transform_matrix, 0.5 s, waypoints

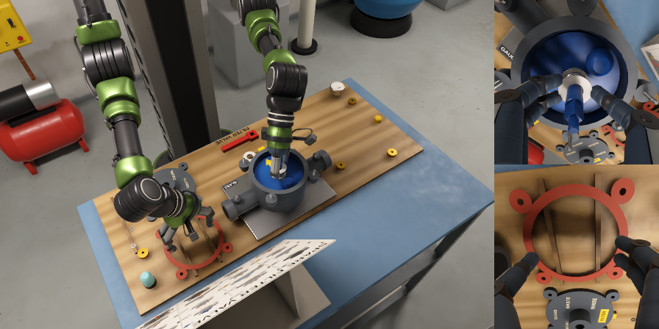R 598 -271 68, 0 0 -100, 0 -100 0, 90, tips 0 -54 146, 12 53 147, -12 53 147. L 588 0 139, 1 1 -100, 70 -71 0, 32, tips 0 25 145, 12 -24 146, -12 -24 147. Base. Camera 1060 -338 903, -54 28 -79, 52 86 -5
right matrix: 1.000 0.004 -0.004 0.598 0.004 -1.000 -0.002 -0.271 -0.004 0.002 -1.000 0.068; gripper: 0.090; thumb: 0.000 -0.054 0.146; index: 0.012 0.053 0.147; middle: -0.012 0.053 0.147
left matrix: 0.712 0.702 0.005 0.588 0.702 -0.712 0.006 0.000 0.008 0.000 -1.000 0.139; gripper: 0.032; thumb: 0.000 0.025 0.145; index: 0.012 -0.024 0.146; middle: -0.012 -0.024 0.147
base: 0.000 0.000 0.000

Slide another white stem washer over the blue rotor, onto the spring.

right matrix: 1.000 0.004 -0.005 0.598 0.004 -1.000 -0.002 -0.271 -0.005 0.002 -1.000 0.067; gripper: 0.091; thumb: 0.000 -0.055 0.145
left matrix: 0.712 0.702 -0.005 0.587 0.702 -0.712 0.008 0.000 0.002 -0.009 -1.000 0.146; gripper: 0.039; thumb: 0.000 0.029 0.145; index: 0.012 -0.029 0.146; middle: -0.012 -0.028 0.147
